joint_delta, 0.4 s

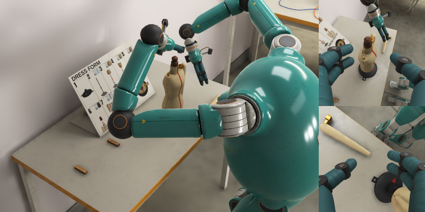R joints 112 68 -114 94 -52 79 87, 405 -265 890, -47 9 -88, -51 79 35, 49, tips 0 -34 145, 12 33 147, -12 33 147. L joints 83 53 -21 121 -83 79 -82, 415 10 1175, 19 -76 -62, -97 -24 0, 59, tips 0 39 145, 12 -38 147, -12 -37 146. Torso joints 449. Base. Camera -303 1136 1915, 45 -66 -60, -83 -56 0

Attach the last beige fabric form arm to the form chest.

R499519489604367427454501t500500500i500500500m500500500 L500500500500500500500501t500500500i500500500m500500500
